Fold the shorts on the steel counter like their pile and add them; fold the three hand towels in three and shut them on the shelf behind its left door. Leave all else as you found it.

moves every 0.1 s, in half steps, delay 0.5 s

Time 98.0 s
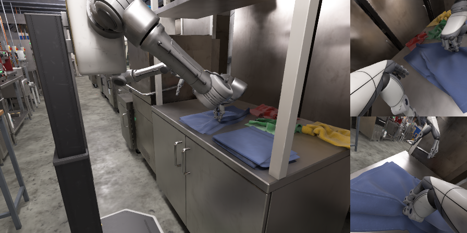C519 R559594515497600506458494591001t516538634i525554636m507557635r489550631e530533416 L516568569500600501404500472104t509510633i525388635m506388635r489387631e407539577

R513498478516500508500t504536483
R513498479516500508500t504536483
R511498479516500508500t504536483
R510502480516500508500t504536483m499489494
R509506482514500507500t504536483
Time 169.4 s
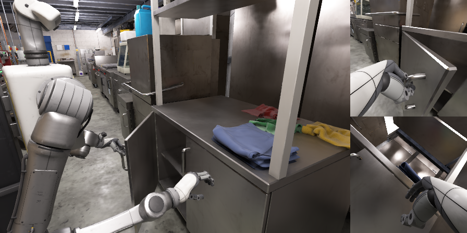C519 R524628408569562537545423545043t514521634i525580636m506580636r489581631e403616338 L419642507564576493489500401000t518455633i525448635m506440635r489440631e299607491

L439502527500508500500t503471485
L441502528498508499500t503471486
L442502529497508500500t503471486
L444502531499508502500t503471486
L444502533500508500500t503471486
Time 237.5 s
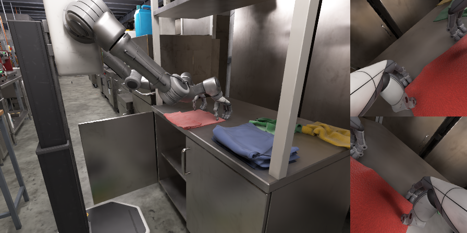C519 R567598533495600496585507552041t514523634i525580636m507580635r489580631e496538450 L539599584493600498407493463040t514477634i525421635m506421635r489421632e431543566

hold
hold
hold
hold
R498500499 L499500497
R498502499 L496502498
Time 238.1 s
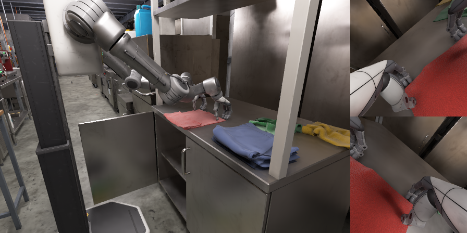C519 R567598533495600496585506552041t514523634i525580636m507580635r489580631e495538450 L539599584493600498407493463040t514477634i525421635m506421635r489421632e431543566

R496504498 L496502498
R496504498
L498502499i500499501
Ri500499500 L498502499
hold
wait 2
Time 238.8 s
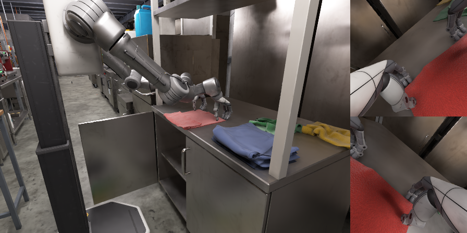C519 R567599533495600497585506552041t514523634i525580635m507580635r489580631e495538450 L539599584494600498407493463040t514477634i525421635m506421635r489421632e431543566

Rt500503500i500497500m500496500r500497500 L496504498t500497500i500503500m500503500r500504500
R496504496t501504500i500495500m500495500r500495500 L495504497t501495500i500505500m500505500r500505500
R492504494t501504500m500495500r500495500 L491502495m500505500r500505500
R490502493t501504500i500495500m500495500r500495500 L491502495t501496500i500505500m500505500r500505500
R491502495i500495500m500495500r500495500 L490502497t501497500i500505500m500505500r500505500
R491502495t500503500i500495500m500495500r500495500 L490502497t500497500i500505500m500505500r500506500
R491502495t500503500i500495500m500495500r500495500 L491502495t500497500i500505500m500505500r500506500
R492502494t500503500i500495500m500495500r500495500 L491502495t500497500i500505500m500505500r500506500
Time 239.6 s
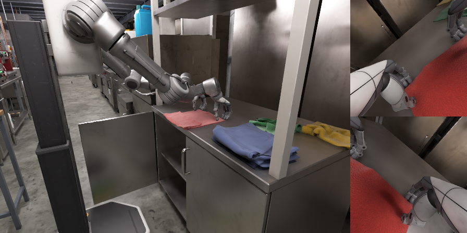C519 R567599533495600497585506552036t514524634i525577635m507576635r489577631e495538450 L539599583494600498407494463035t514475634i525424635m506424635r489424632e431543566

R492504494t500503500i500495500m500495500r500495500 L493502496t501497500i500505500m500505500r500506500
Rt500503500i500495500m500495500r500495500 L492502498t501497500i500505500m500505500r500506500
R494502495t500503501i500495500m500495500r500495500 L491502495t501497500i500505500m500505500r500506500
R492504494t501503501i500495500m500494500r500495500 L491502495t501496501i500505500m500505500r500506500
R492504494t501504500i500494500m500494500r500495500 L493502496i500505500m500506500r500506500
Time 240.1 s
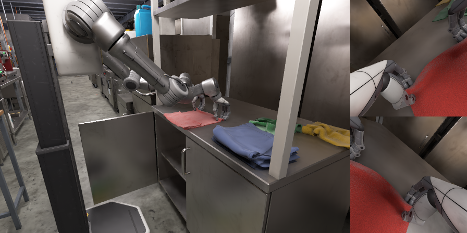C519 R565599532495600497585506552024t515530634i525570635m507568635r489569631e494539448 L538599583494600498407493463022t515470634i525432635m506432635r489433632e429544566

R491504495t501505500i500494500m500494500r500495500 L492504498t501496500i500506500m500506500r500506500
R491504495t501505500i500494500m500494499r500495500 L490506497t501494500i500506500m500506500
R492504494t501505500i500493499m500493499r500495500 L490506497t501493500i500507499m500506500
Rt500502500i500493499r500495500 L492506498t501496499i499504499m500502499
Rt502516495i498490497m499493497 L494506499t502482494i497512495m499508496
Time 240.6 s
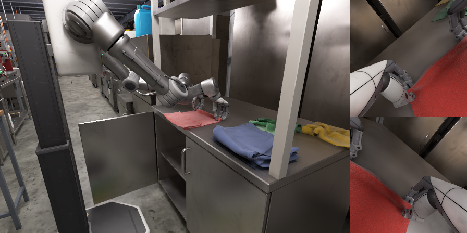C519 R564599532495600497585506552010t516535634i525563636m507560636r489561631e494540447 L536599582494600498407493463009t516465634i525439636m506439636r489442632e428545566

R497504496t504531488i495484493m499490494 Lt504468487i495519492m499512494
R497504496t505541481i494479490m498486492 L496504498t505460482i494524489m499514493
Rt505540482 Lt505461482
Rt505539482 Lt505461482
Rt505539481 Lt505461481
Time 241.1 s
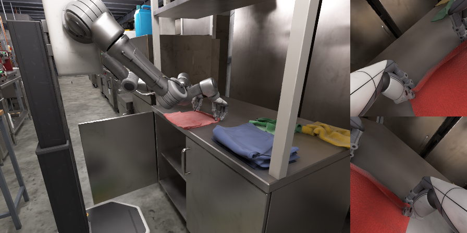C519 R562599531495600497585506552004t516536636i526556636m507555637r489553632e493541446 L535599581494600498407493463003t516463636i526443636m507444637r489448632e427546566

Rt505539481i495478489m496486493 Lt505461481
Rt505539481 Lt505461481
R497494496501500498500t505539481 L494496499501500498500t505461481
R493476492503500495500t505539481 L488478496502500492500t505461481
R486462488507502490500t505539481 L483464494505500487500t505461481
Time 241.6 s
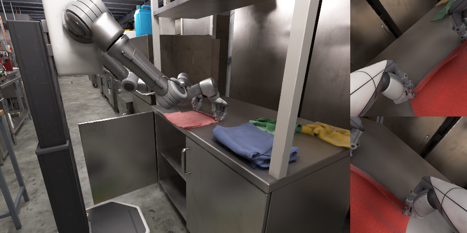C519 R562599531495600496585506552000t516538635i524555636m509555637r489551631e493541446 L535599581493600498407493463000t516462635i524445636m507446637r489448632e427546566

R479458485508500488500t505539481 L478458491505500487500t505461481
R475458483508500488500t505539481 L474458489505500487500t505461481
R476462486508500488500t505539481 L472462488505500485500t505461481m498514492
R474466485506500487500t505539481 L471466490505500485500t505461481
R475466483507500486500t505539481 L471466490506500487500t505461481
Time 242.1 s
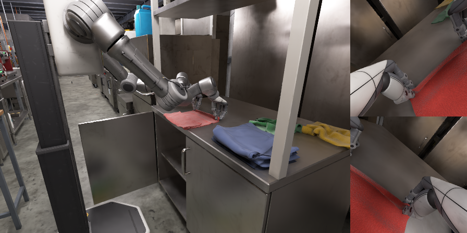C519 R561596530497600498585503552000t517539635i526555636m505555637r489551631e493542444 L534596581497600499407497463000t516462635i524445636m507446637r489448632e424548566

R474464485509500487500t505539481 L471464490506500487500t505461481i494523489
R472464484508500488500t505538481 L470464489505500485500t505461481
R469470482507500486500t505538481 L468470488505500485500t505461481
R465478480508500484500t505538481e475518465 L463480484508500484500t505461481
R462486478510500485500t505538482 L460486482508500484500t505461481
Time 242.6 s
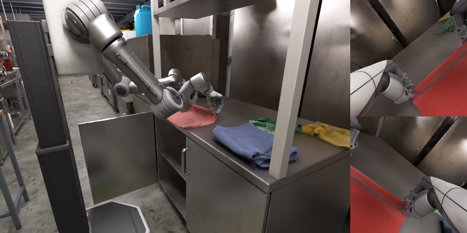C519 R555586527509599505585489552000t517539635i526556636m505555637r489551631e489547434 L528586578511599504408511463000t516461635i525445636m507445637r489448632e413554566

R458488477510500485500t505538482 L460486482507500481500t505461481
R458488477511500483500t505538482 L460486482507500481500t505461481
R460488478511500483500t505538482 L458488481507502481500t505461481
R460490478509500482500t505538482 L458490481507502481500t505461481e445516481
R459490479509500482500t505538482 L459492484508500484500t505461481e446514477
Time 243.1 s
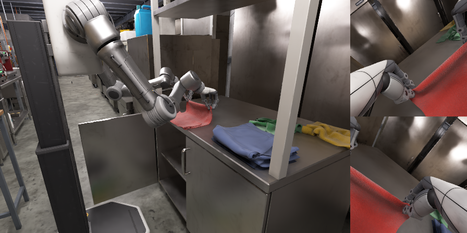C519 R548578523522597513582474550000t517539635i526556636m505555637r489551631e482553425 L520578575525596510410526464000t517461635i526446636m507445637r489448632e402559564

R459498479511500483500t505538482 L461500485508500484500t505461481e446514466
R462508478510500485500t505538482 L462508483507500481500t505461481e444514456
R462516478510500485500t505537482 L462516483507500481500t505461481e442514451
R460518478511500483500t505537482 L462518483507500481500t505461481e444510452
R459520479511500483500t505537482 L463520484507500481500t505461481e446504457
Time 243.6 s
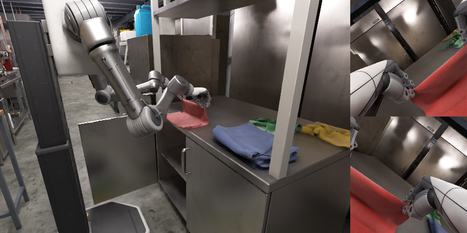C519 R537575518537590522577457547000t517540635i526556636m505555637r489551631e470559415 L510575570541590515416543467000t517461635i526446636m507445637r489448632e386564557

R459520479511500483500t505537482e437510475 L463520484508500479500t505461481e447502458
R463524479511500483500t505537482e440508477 L465522485507500481500t505461481e454502445
R469530482511500483500t505537482e447506480 L469526486507500481500t505461481e464502424
R474530485507500486500t505537482e459504484 L474522489507498481500t505461481e478500410
R479528487505498489500t505537482e475500487 L479528489506500487500t505462481e488498422
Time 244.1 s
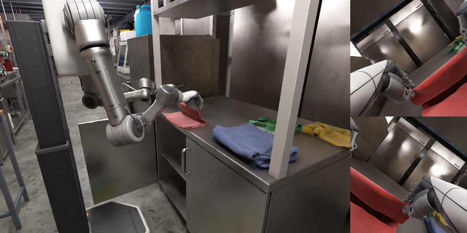C519 R527577513550581530569442542000t517540635i526556636m505555637r489551631e454564407 L501577565555581521425559470000t517461635i527446636m507445637r489448632e371568546

R485526490507498490500t505537482 L483538489503502495500t505462482e480498504
R483528489507500490500t505537482 L482540491501502494500t505462482
R478532491507500490500t505537482 L476534495504502488500t505462482
R478532491505498489500t505537482 L474530494505502487500t505462482
R487520491504498493500t505537482 L484518496503502490500t505462482
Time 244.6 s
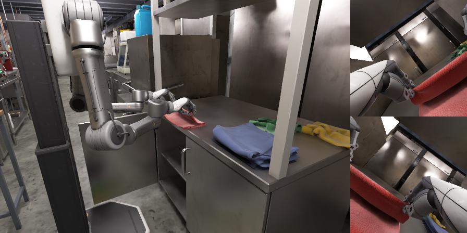C519 R519583509561571536560429537000t517540635i526557636m504555637r489551631e439566402 L494582562567569527436572473000t517461635i527446636m507445637r489448632e360568529

Rt505537482 Lt505462482
Rt505537482i493476489 Lt505462482
R501500498500500500500t505537482 Lt505462482
Rt505537482 L497500501t505462482
R495504497502500496500t505537482 L492502498501500498500t505462482
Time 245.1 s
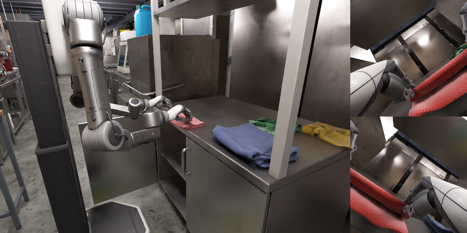C519 R514590507567562540553422533000t517541635i526557636m504555637r489551631e439565397 L489590559573562529442578477000t517461635i527446636m507445637r489448632e353566545

R490508493503500495500t505537482 L489504495504500497500t505462482
R488508492503500495500t505537482 L489506495504502496500t505462482
R489506495504500497500t505537482 L489506495t505462482
R495504497t505537482 L492504498501500498500t505462482
Rt505537482 Lt505462482
